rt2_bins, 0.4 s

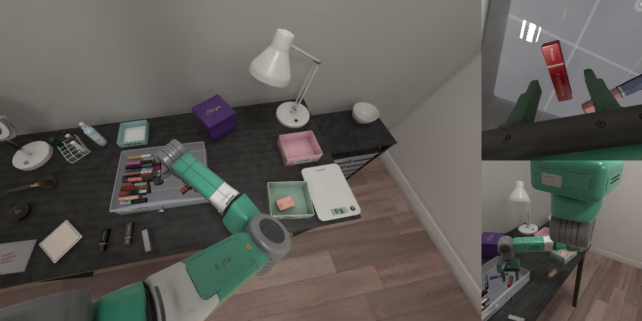R 55 367 769, 0 0 -100, -59 81 0, 60. Base. Camera 211 65 1456, 8 48 -87, 99 -16 0

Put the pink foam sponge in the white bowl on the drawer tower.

0 129 128 146 128 128 128 116 128 128 128
